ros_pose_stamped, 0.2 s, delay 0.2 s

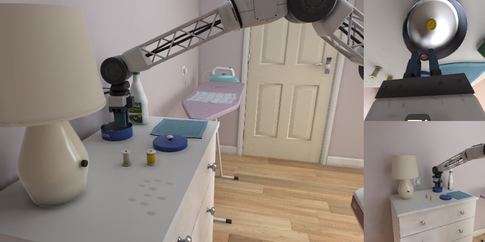R 1047 185 63, 0 0 -100, 17 -98 0, 21. Camera 585 1021 376, 26 -91 -32, -96 -27 -1
pose: {position: {x: 1.0468, y: 0.1848, z: 0.0634}, orientation: {x: -0.996, y: -0.087, z: 0.001, w: 0.001}}
gripper: {position: 0.0205}

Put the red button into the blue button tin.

pose: {position: {x: 1.0634, y: 0.1642, z: 0.0636}, orientation: {x: -0.996, y: -0.088, z: 0.001, w: 0.000}}
gripper: {position: 0.0003}
